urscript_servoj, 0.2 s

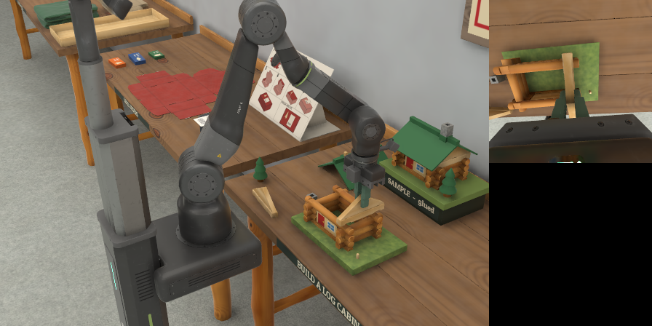R joints 21 30 99 0 50 -23, 426 -213 153, 0 0 -100, 3 -100 0, 13. Torso joints 488. Base. Camera -432 -1228 1036, 39 77 -50, 88 -47 -4
servoj([0.3740, 0.5272, 1.7356, 0.0026, 0.8799, -0.4044])
rq_move(225)
set_torso([0.488])
set_base([0.000, 0.000, 0.0000])

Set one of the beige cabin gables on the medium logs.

servoj([0.3742, 0.5289, 1.7361, 0.0018, 0.8799, -0.4064])
rq_move(255)
set_base([0.000, 0.000, -0.0001])
